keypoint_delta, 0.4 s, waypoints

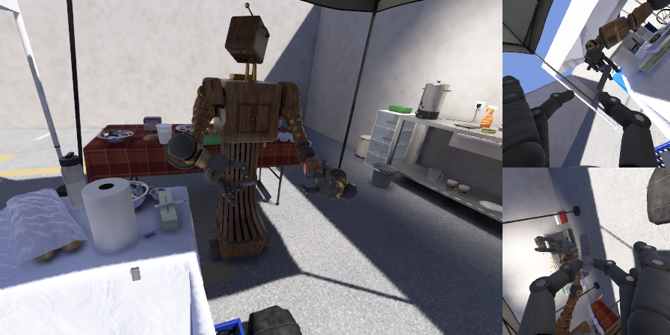R 0 345 677, 85 52 10, -53 85 2, 13, tips 0 -15 144, 23 78 145, 0 16 146, -23 78 145. L 225 369 754, -88 -31 -37, -44 82 37, 36, tips 0 28 145, 23 -100 132, 0 -26 146, -23 -101 131. Camera 581, 2 39 92, 100 -6 0

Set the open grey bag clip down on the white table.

R406519485467555484477524464t500522489i500500500m500464480r500500500 L520507509497503502501496498t500500500i500496496m500500500r500497497
